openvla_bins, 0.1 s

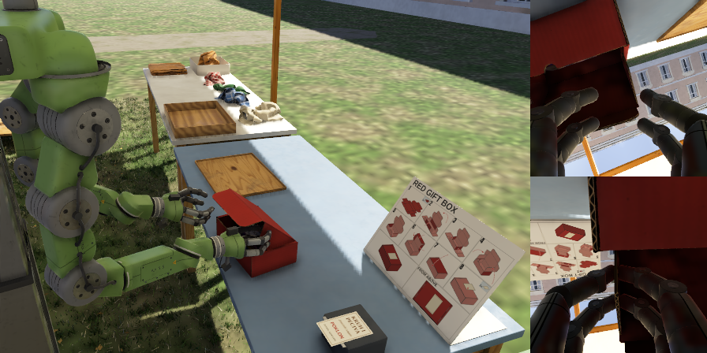R 2 182 1252, 85 -9 52, -51 -40 76, 0, tips 19 -7 145, 18 5 144, -18 6 145, -18 -6 145. L -193 95 1342, 81 2 59, -42 -68 60, 44, tips 19 30 147, 18 -30 146, -18 -30 146, -18 30 146. Base. Camera 848, 3 -89 -45

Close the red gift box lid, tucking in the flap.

128 128 128 128 128 128 0 128 128 128 129 128 127 128 128 128 128 128 128 127 123 122 141 124 140 91 128 128 128 128 128 128 128 128 128 128 128 128 128 128 128
